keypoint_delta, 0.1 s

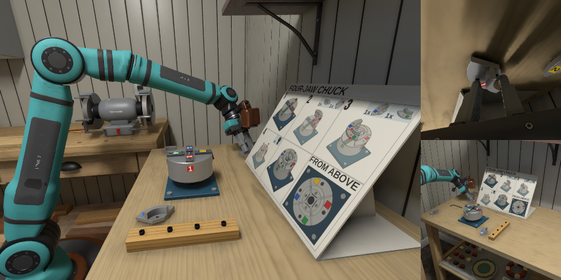R 136 255 754, 35 81 -47, 80 0 60, 27. Camera 1134, -1 28 96, 100 4 0

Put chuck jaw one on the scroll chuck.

R501501499520499516479499486
